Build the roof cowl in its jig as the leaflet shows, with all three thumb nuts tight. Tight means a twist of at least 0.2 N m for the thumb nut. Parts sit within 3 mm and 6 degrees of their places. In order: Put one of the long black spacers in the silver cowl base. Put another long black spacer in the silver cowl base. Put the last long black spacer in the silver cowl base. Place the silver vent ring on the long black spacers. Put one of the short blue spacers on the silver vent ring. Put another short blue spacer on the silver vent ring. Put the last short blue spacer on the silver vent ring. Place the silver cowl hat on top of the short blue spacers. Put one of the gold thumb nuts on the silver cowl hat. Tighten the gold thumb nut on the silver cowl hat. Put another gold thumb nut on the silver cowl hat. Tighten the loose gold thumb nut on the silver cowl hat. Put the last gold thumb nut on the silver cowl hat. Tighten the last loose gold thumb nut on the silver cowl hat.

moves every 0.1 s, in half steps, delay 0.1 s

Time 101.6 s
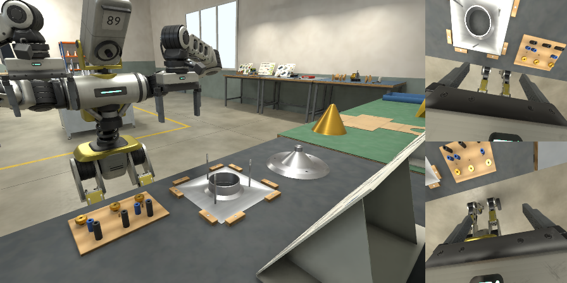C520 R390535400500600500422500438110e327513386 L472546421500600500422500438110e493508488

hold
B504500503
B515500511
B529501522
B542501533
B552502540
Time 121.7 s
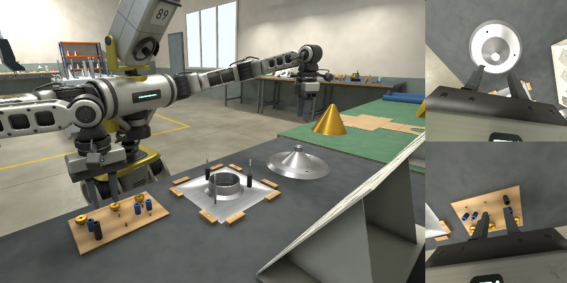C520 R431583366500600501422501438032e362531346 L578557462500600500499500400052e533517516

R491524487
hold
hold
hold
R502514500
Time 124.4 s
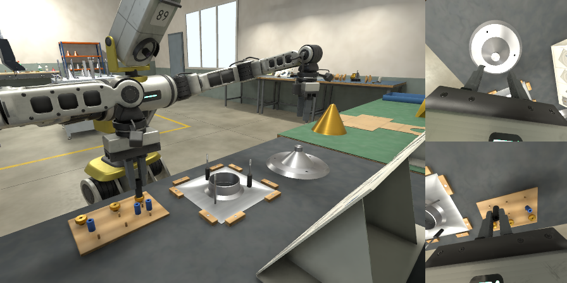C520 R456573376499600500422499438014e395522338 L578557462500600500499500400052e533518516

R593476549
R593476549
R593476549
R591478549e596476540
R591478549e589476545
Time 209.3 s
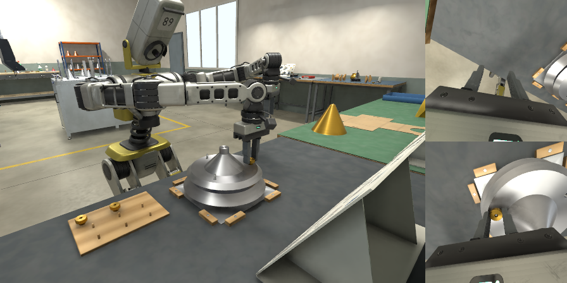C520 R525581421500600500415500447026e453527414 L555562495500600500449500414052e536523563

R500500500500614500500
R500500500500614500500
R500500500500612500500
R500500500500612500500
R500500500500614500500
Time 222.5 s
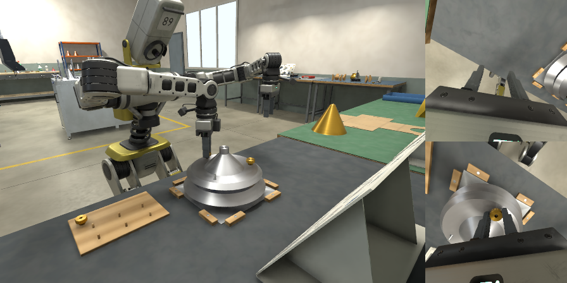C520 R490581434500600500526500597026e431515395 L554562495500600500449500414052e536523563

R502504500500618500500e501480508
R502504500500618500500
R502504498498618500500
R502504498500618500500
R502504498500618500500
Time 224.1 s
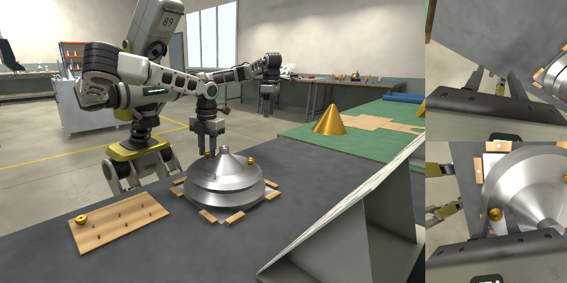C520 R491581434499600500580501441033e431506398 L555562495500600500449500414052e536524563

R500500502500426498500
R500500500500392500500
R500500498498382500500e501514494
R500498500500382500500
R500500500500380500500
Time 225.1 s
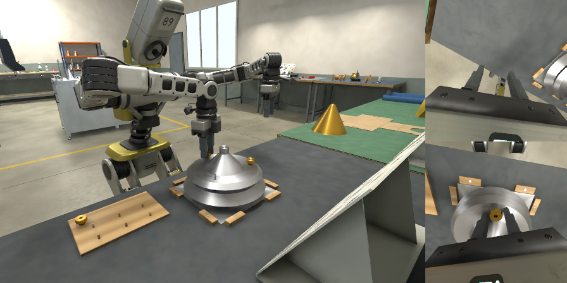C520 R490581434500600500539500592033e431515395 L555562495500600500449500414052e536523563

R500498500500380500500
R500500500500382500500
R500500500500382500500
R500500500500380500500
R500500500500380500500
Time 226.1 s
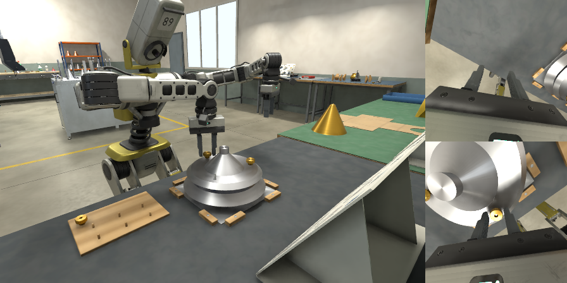C520 R490581434500600500404500474033e431521393 L555562495500600500449500414052e536524563

R500500500500380502500
R500500500500382502500e502504500
R500500500500382500500
R500500500500406500467
R500500500500454500500
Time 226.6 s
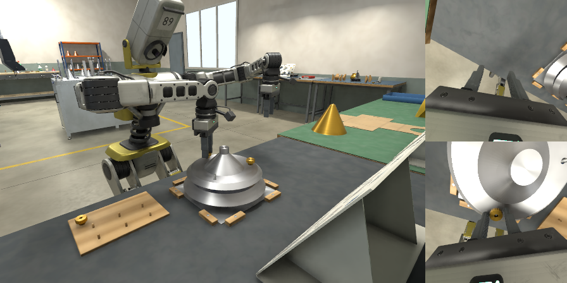C520 R491581434500600500481500402033e431523393 L555562495500600500449500414052e536523563

hold
hold
R500500500500526500500
R500500500500574500500
R500500500500608500500
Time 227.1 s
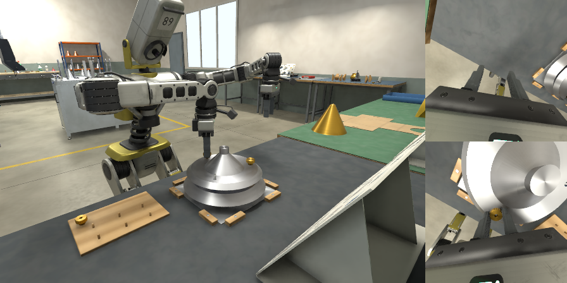C520 R490581434500600500494500400026e431524393 L555562495500600500449500414052e536523563

R500500500500618500500e500486502
R500500500500620500500
R500500500500620500500
R500500500500618500500
R500500500500618500500
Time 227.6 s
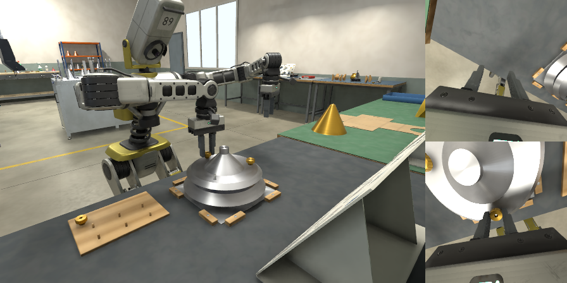C520 R490581434500600500410500457026e431521393 L555562495500600500449500414052e536523563

R500500500500620500500e502486504
R500500500500620500500
R500500500500620500500
R500500500500620500500
R500500500500620500500e500482504
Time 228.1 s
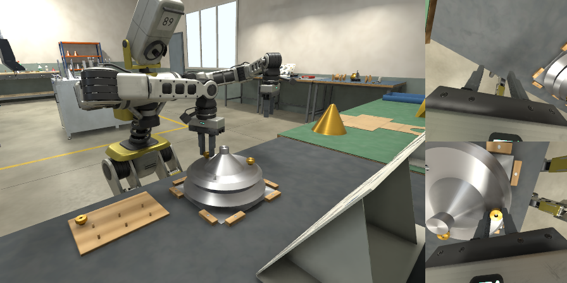C520 R490581434500600500422500562026e431519394 L555562495500600500449500414052e536523563

R500500500500620500500
R500500500500618500500
R500500500500618500500
R500500500500620500500
R500500500500620500500
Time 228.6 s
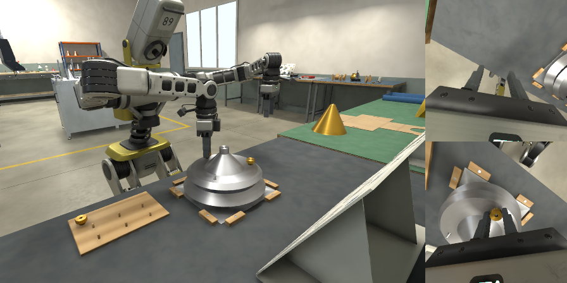C520 R490581434500600500532500595026e431514395 L555562495500600500449500414052e536523563

R500500500500620500500e501478508
R500500500500620500500
R500500500500620500500
R500500500500618500500
R500500500500618500500
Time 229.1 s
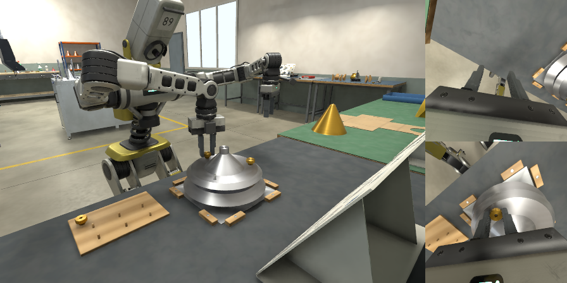C520 R490581434500600500597500523026e431510396 L555562495500600500449500414052e536523563

R500500500500620500500
R500500500500594500500
R500500500500546500500
hold
hold
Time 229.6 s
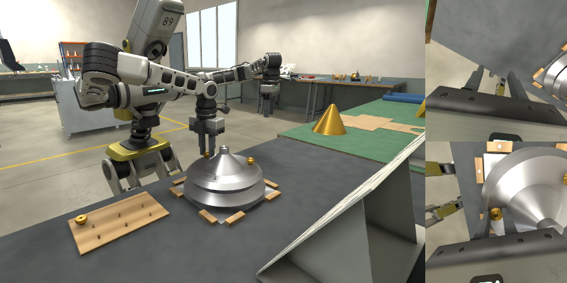C520 R490581434500600500581500441026e431506398 L555562495500600500449500414052e536523563

R500500500500498500514
R500500500500500500507
R500500500500492500500
R500500500500450500500e498502498
R500500500500406500500
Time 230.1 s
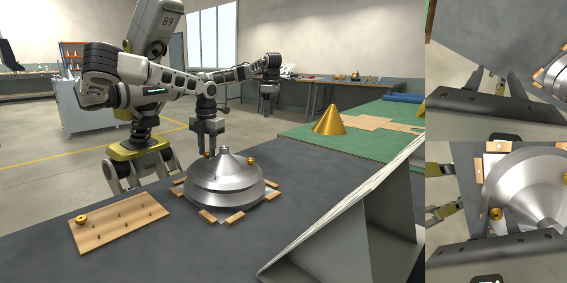C520 R490581434500600500582500442033e431506398 L555562495500600500449500414052e536523563

R500500500500384500500
R500500498500380500500
R500500498500382500500
R500500500500382500500
R500500502500380500500
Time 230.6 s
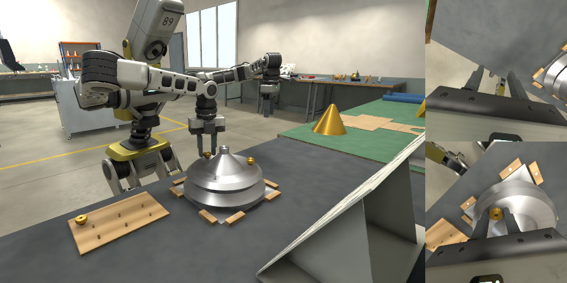C520 R490581434500600500592500538033e431511396 L555562495500600500449500414052e536523563

R500500500500380500500
R500500500500380500500e498510496
R500500500500382500500
R500500500500382500500
R500502500500380500500
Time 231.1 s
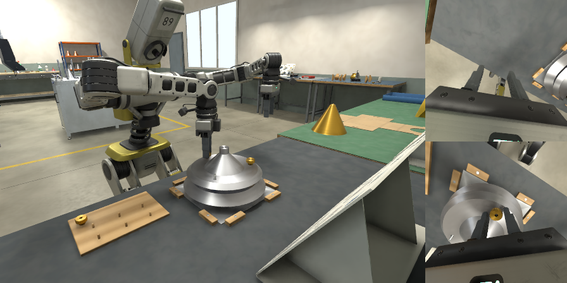C520 R490581434500600500506500600033e431515395 L555562495500600500449500414052e536523563

R500500500500380500500
R500500500500380500500
R500500500500380500500e500510498
R500500500500382500500
R500500500500382500500
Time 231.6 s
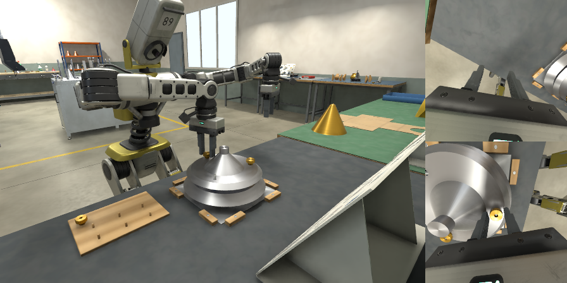C520 R490581434500600500413500549033e431519393 L555562495500600500449500414052e536523563

R500500500500380500500
R500500500500380500500e502506500
R500502500500382502500
R500500500500382500500
R500500500500380500500
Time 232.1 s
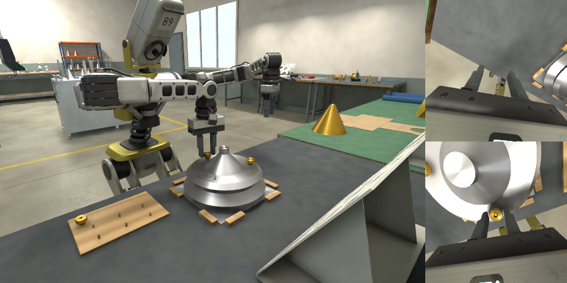C520 R490581434500600500417500444033e431522393 L555562495500600500449500414052e536523563

R500500500500380500500
R500500500500388500467
R500500500500430500500
hold
hold
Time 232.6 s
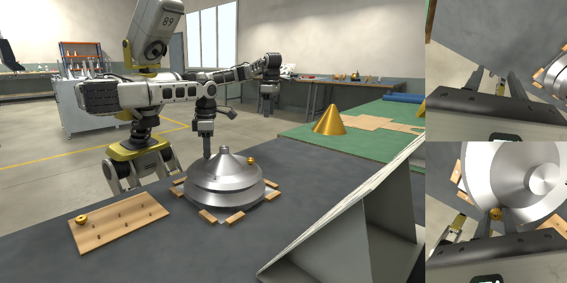C520 R490581434500600500500500400026e431525393 L555562495500600500449500414052e536523563

R500500500500508500500
R500500500500550500500e500486502
R500500500500594500500
R500500500500614500500
R500500500500618500500
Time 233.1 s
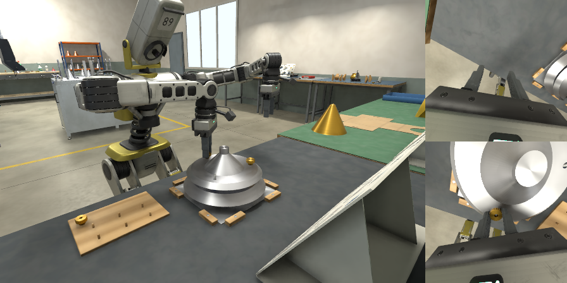C520 R490581434500600500466500406026e431523393 L555562495500600500449500414052e536524563

R500500500500620500500
R500500500500620500500
R500500500500620500500
R500500500500620500500e500488502
R500500500500618500500
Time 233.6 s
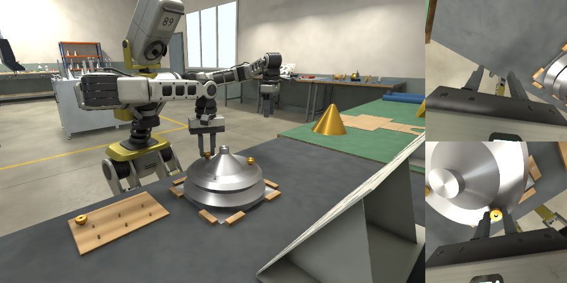C520 R490581434500600500401500489026e431521393 L555562495500600500449500414052e536523563

R500500500500618500500
R500500500500620500500e502486504
R500500500500620500500
R500500500500620500500
R500500500500620500500
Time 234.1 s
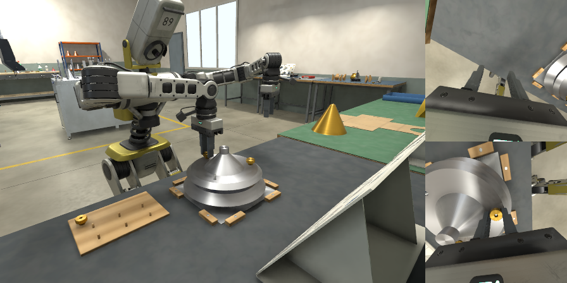C520 R490581434500600500446500584026e431518394 L555562495500600500449500414052e536523563

R500500500500620500500e500482504
R500500500500620500500
R500500500500618500500
R500500500500618500500
R500500500500620500500
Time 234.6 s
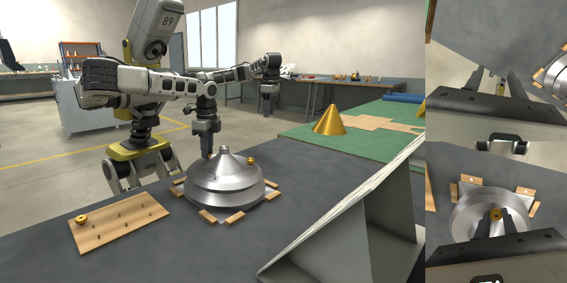C520 R490581434500600500552500585026e431514395 L555562495500600500449500414052e536523563

R500500500500620500500e499478508
R500500500500620500500
R500500500500620500500
R500500500498618500500
R500500500498610500500
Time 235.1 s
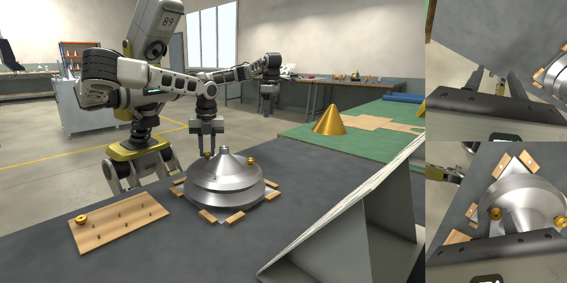C520 R490581434500600500599500490026e431509397 L555562495500600500449500414052e536523563

R500500500500570500500
R500500500500526500500
hold
hold
R500500500500500500514
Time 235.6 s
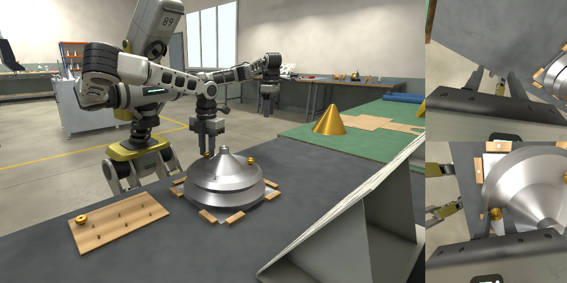C520 R490581434500600500580500441026e431506398 L555562495500600500449500414052e536523563

R500500500500500500507
hold
hold
R500500500500492500500
R500500500500450500500
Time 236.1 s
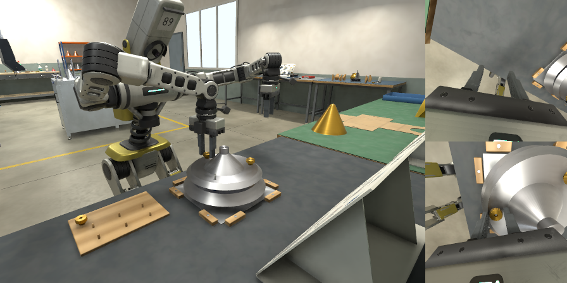C520 R490581434500600500580500441033e431506398 L555562495500600500449500414052e536523563

R500500500500406500500
R500500498500384500500
R500500500500380500500
R500502500500380500500e499514494
R500500500500382500500
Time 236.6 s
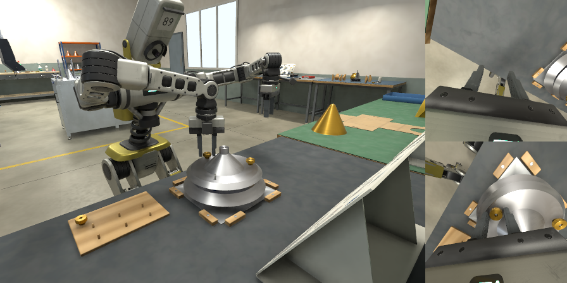C520 R490581434500600500599500517033e431511396 L555562495500600500449500414052e536523563

R500500500500382500500
R500500500500380500500
R500500500500380500500
R500500500500380500500
R500500500500382500500e498510496
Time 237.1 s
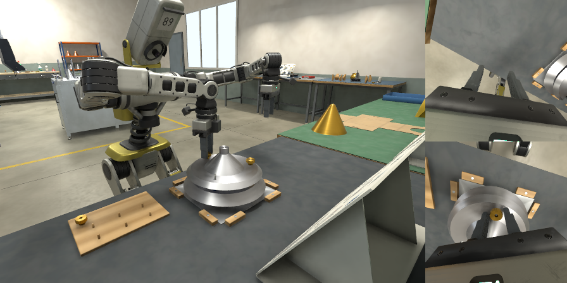C520 R490581434500600500528500596033e431515395 L555562495500600500449500414052e536523563

R500500500500382500500
R502500500500380500500
R500502500500380500500
R500500500500382500500
R500500500500382500500
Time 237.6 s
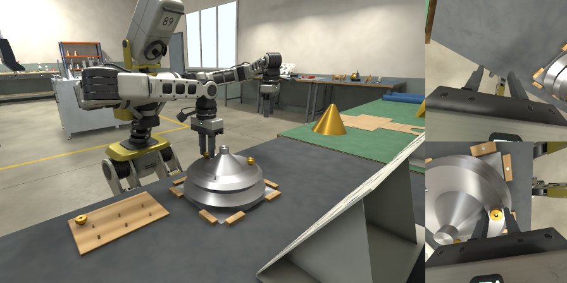C520 R490581434500600500426501567033e431519394 L555562495500600500449500414052e536523563

R500500500500380502500e502506500
R500500500500380500500
R500500500500380500500
R500500500500380500500
R500500500500382500500
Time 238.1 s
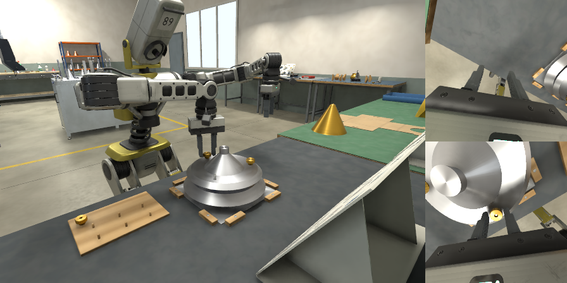C520 R490581434501600500407500463033e431522393 L555562495500600500449500414052e536523563

R500500500500382500500
R500500500500380502500e500500500
R500500500500388502467
R500500500500430500500
hold
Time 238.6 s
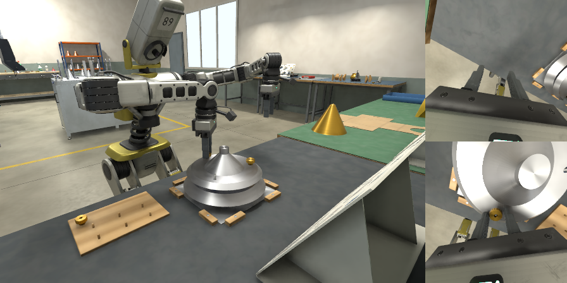C520 R490581434500600500490500400031e431524393 L555562495500600500449500414052e536523563

R500502500500496500500
R500502500500508500500
R500502500500550500500
R500502500500594500500
R500502500500616500500
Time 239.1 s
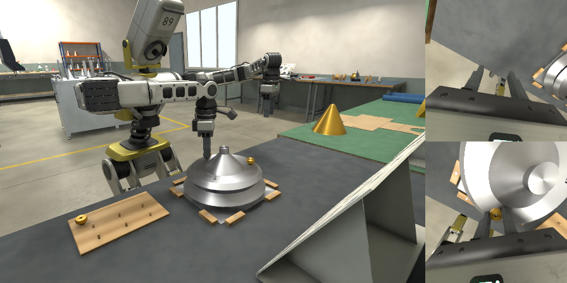C520 R490581434500600500486500401025e431524393 L555562495500600500449500414052e536523563

R500502500500620500500
R500502500500620500500
R500502500500618500500e500486502
R500502500500618500500
R500502500500620500500
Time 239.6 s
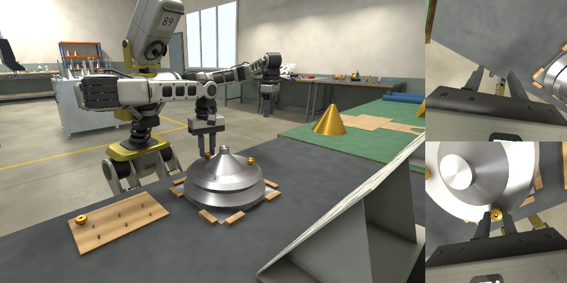C520 R490581434500600500406500467025e431522393 L555562495500600500449500414052e536523563

R500502500500620500500
R500502500500620500500
R500502500500620500500e502486504
R500502500500618500500
R500502500500618500500
